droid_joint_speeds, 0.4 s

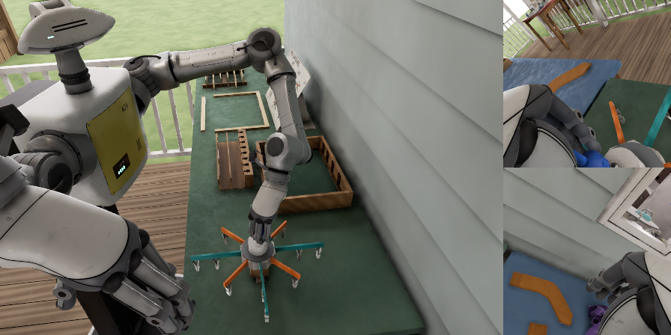R joints 6 97 44 112 99 -99 29, 443 -532 546, 0 0 -100, 100 0 0, 104, tips 9 -10 133, 25 112 135, 7 113 135, -11 113 131. L joints 98 35 -112 94 -33 30 110, 507 -81 169, 0 0 -100, 26 96 0, 22, tips 15 -28 134, 25 -65 136, 6 -67 135, -11 -60 131. Torso joints 770. Base. Camera 615 -701 852, -16 79 -59, 98 17 -4

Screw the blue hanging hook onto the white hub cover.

[0.00, 0.00, 0.00, 0.00, 0.00, 0.00, 0.00, 0.00, 0.000, 0.000, 0.000, 0.000, 0.000, 0.000, 0.000, 0.000, 0.000, 0.000, 0.000, 0.000, 0.00, 0.03, -0.05, 0.13, -0.06, -0.13, 0.04, 0.93, 0.000, 0.000, 0.000, 0.000, 0.000, 0.000, 0.000, 0.000, 0.000, 0.000, 0.000, 0.000, 0.000, 0.000, 0.000, 0.000]
